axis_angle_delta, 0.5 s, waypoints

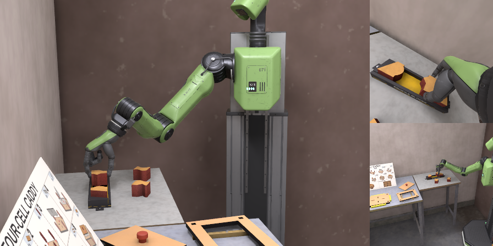R 584 -486 61, 10 3 -99, 33 -95 0, 27, tips 15 17 124, 15 75 125, 6 45 63, -10 43 56. Base. Camera 1963 15 474, -97 -16 -17, -16 99 -1

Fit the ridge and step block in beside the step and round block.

position: -0.4 0.0 -1.5; rotation: -0.28 0.50 0.82 0.3; gripper: 1.3; thumb: 0.1 1.8 -0.3; index: 0.3 -1.7 -0.3; middle: 0.0 0.0 0.0; ring: 0.0 0.0 0.0
base: 0.0 0.0 0.0
